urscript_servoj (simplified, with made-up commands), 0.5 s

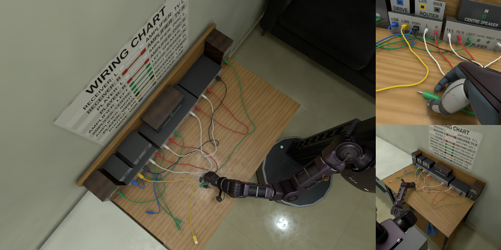R joints 46 1 56 80 131 61 -122, 519 -525 12, 48 -14 -87, -27 -96 0, 9, tips 13 24 104, 13 55 105, 5 37 62, -8 34 56, -18 33 50. Torso joints 560. Base. Camera 561 -583 1240, -19 -15 -97, -61 79 0
servoj([0.8030, 0.0224, 0.9846, 1.3921, 2.2887, 1.0650, -2.1260])
rq_move(226)
set_thumb([0.013, 0.024, 0.104])
set_index([0.013, 0.055, 0.105])
set_middle([0.005, 0.037, 0.062])
set_ring([-0.008, 0.034, 0.056])
set_little([-0.018, 0.033, 0.050])
set_torso([0.560])
set_base([0.000, 0.000, 0.0000])

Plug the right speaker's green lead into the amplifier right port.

servoj([0.8023, 0.0246, 0.9856, 1.3842, 2.2876, 1.0620, -2.1226])
rq_move(255)
set_thumb([0.013, 0.032, 0.104])
set_index([0.014, 0.048, 0.105])
set_middle([0.005, 0.036, 0.062])
set_little([-0.017, 0.033, 0.050])
set_base([0.000, 0.000, 0.0001])
